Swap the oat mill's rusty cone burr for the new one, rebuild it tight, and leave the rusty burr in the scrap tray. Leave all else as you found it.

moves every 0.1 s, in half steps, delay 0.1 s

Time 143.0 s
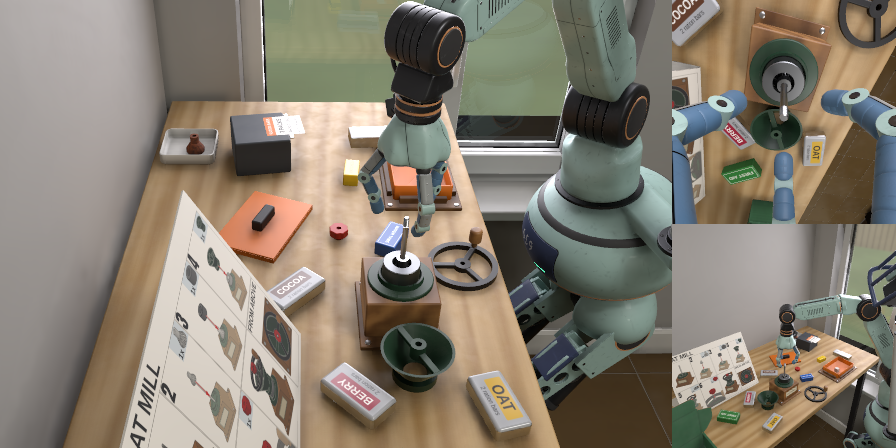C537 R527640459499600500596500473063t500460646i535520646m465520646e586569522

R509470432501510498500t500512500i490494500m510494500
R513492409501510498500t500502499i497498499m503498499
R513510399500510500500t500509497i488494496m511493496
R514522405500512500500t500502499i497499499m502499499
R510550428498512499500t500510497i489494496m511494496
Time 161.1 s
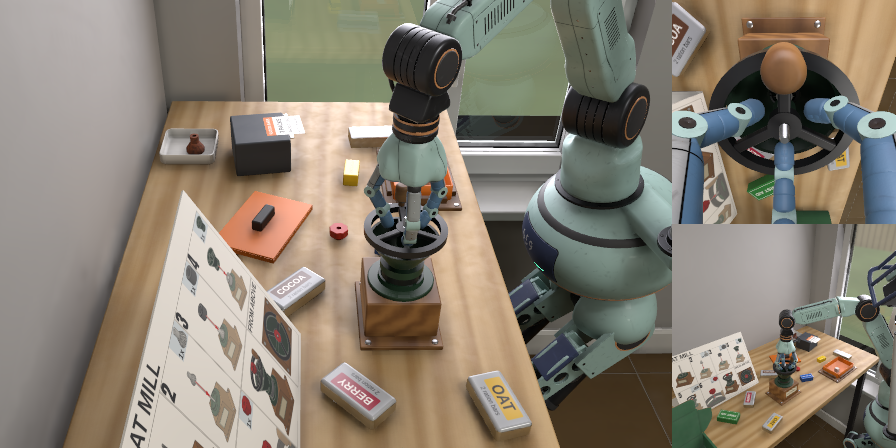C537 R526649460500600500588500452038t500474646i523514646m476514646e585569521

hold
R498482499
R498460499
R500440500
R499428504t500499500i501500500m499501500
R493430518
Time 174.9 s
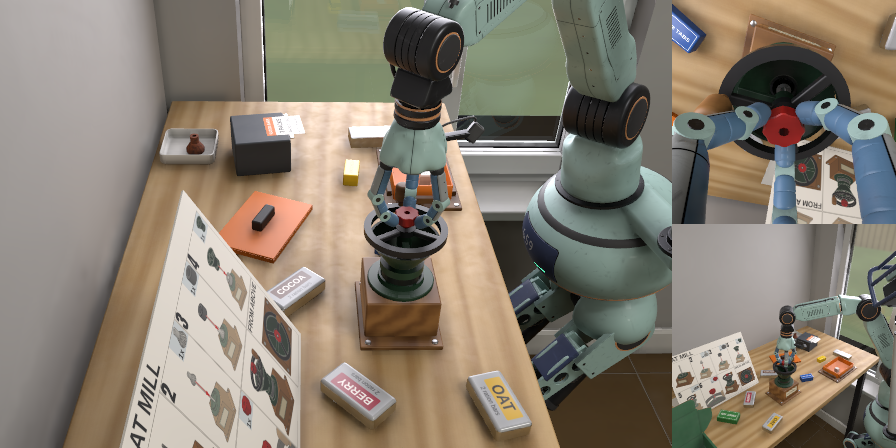C537 R527644460500600500472500404026t500479646i518509646m481512646e586569522

R497500503500610500500
R497500503500610500500
R499498504500610500500t500510495i482496492m513488492
R499500504501604498500t500508497i487496495m510491495
R499498504501568498500t500503499i495499498m503497498
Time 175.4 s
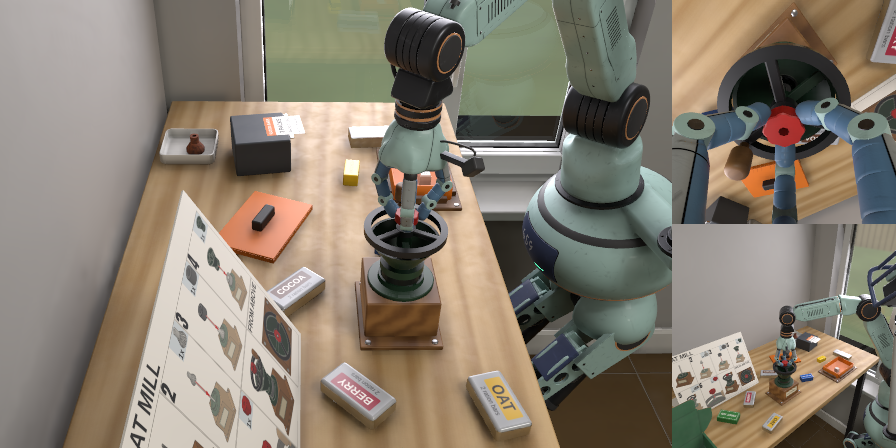C537 R527644460500600500403500476026t500479646i518509646m481512646e586569522

R499498504500530500500t500499500i501500500m499501500
R501500506500504500500t500497500i502502500m497502500
R499500504500486500500t500496500i503503500m496502500
R499498502500448500500m497501500
R500496500500410500500m499500500
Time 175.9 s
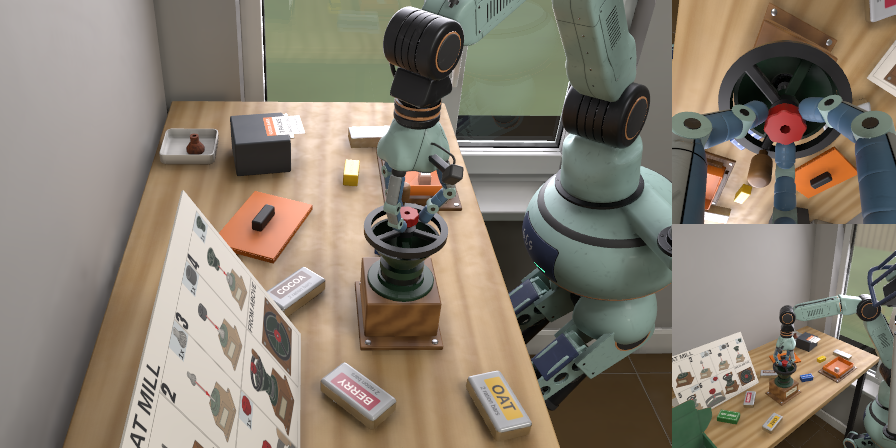C537 R527644460500600500400500502032t500476646i522510647m479513646e586569522

R502496501500392500500i501501500
R500496500500390500500t500499500i501501500m499500500
R500496500500390500500i501501500
R500498500500390500500
R500498500500388500500t500499500i500501500m499500501
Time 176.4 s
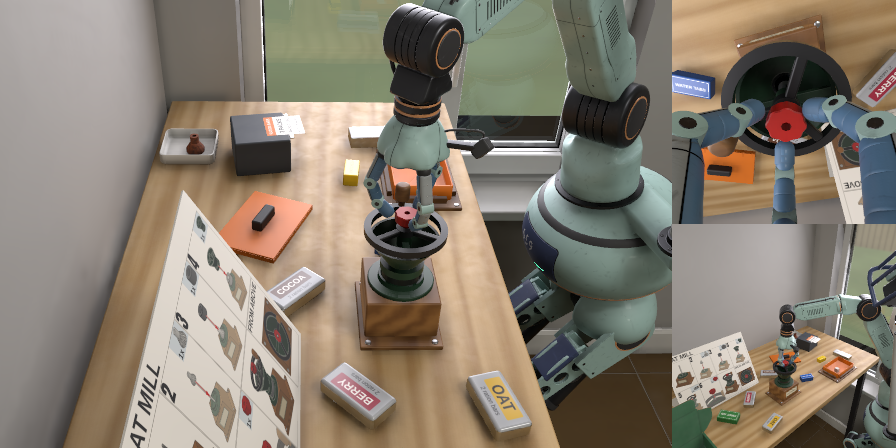C537 R527643460500600500440500420037t500474646i523512646m477514646e586569522

R500500500500390500500i500501500
R500502500498392499500
R500502500498390499500
R500502500499390502500
R500504500499390502500t500504500i496498500m505497500
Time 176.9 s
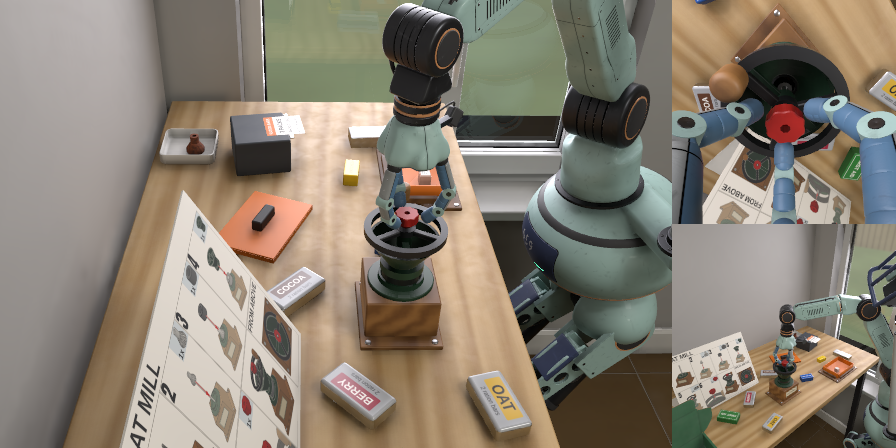C537 R527643460500600500540500408038t500473646i523513647m476514647e586569522

R500504500500390500500
R500504500500398500500t500504500i496498500m505497500
R500502500500434500500t500504500i496497500m501500499
R502502501500472500500t500504500i496497500m501501499
R502500501500496500500t500504500i500499500
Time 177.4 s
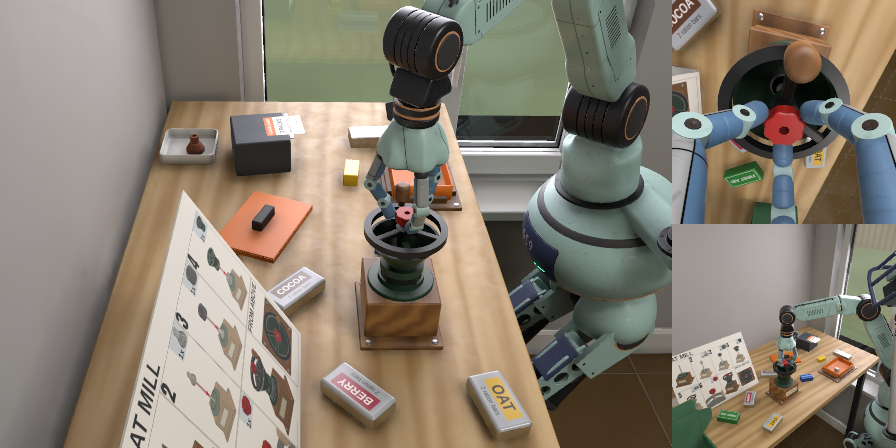C537 R527644460500600500597500475030t500477646i520512647m478511647e586569522

R500500500500514500500t500503498i495497497m508495497
R500502500500552500500t500507497i490494495m513492495
R500500500500590500500t500508496i488493494m514491494
R500500500500606500500t500509496
R499500502500608500500t500510495i487493493m513490493
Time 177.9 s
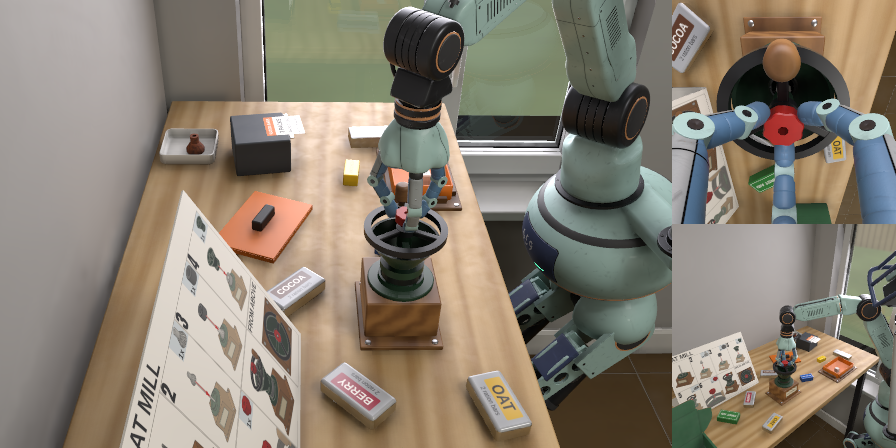C537 R527644460500600500583500443027t500479646i518510646m481512646e586569522

R499500502501610498500t500511495i485492492m514489492
R499500502501610498500t500511495i484491492m515488492
R499500502502610501500
R499498502502612501500
R500498503500610500500
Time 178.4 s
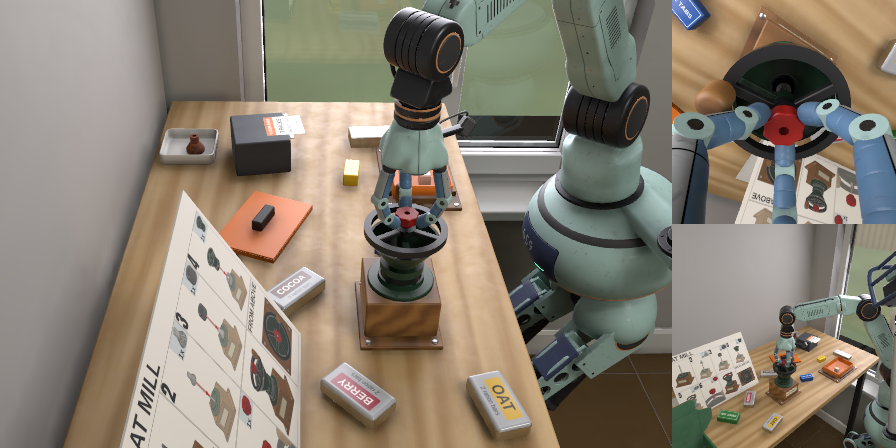C537 R527644460500600500493500400026t500479646i518511646m481512646e586569522

R499500504500610500500
R499500504501610498500i484492492m514487492
R500498503501610498500
R500500503500610500500
R500500503500604500500
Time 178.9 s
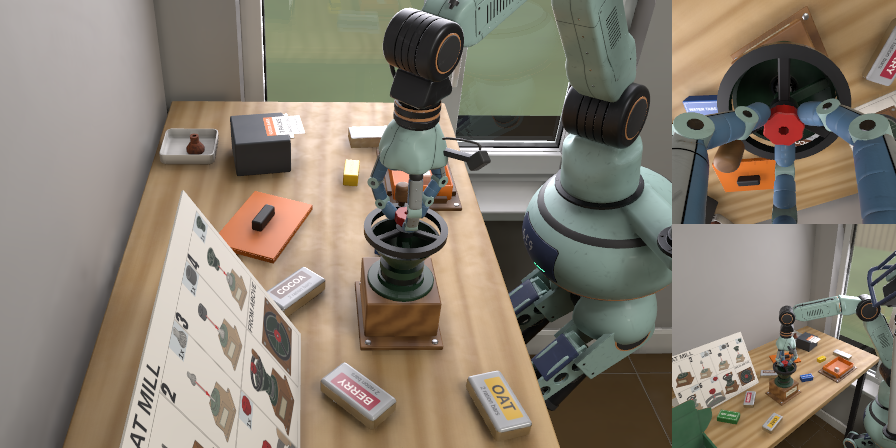C537 R527644460500600500410500455026t500479646i518510646m481512646e586569522

R500498503500564500500
R500498503500522500500
Rt500512495m513487493
hold
Rt500509496i487494494m510491495
